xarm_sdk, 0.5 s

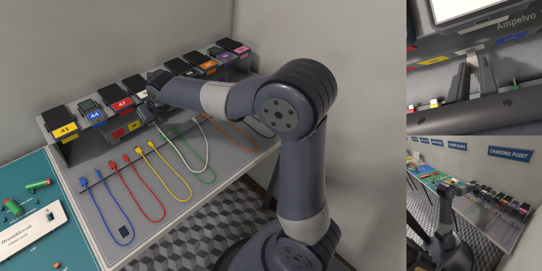R 615 60 56, 52 -2 -85, -4 -100 0, 15. Base. Camera 59 309 597, 52 -44 -73, -66 -75 -2
arm.set_servo_cartesian([615.0, 59.8, 56.4, -179.7, -31.6, -2.4])
arm.set_gripper_position(115)
base.move(0.0, 0.0, 0.0)

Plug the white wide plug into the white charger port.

arm.set_servo_cartesian([623.5, 59.5, 57.1, -179.9, -32.1, -1.9])
arm.set_gripper_position(4)
base.move(-0.1, 0.0, 0.0)
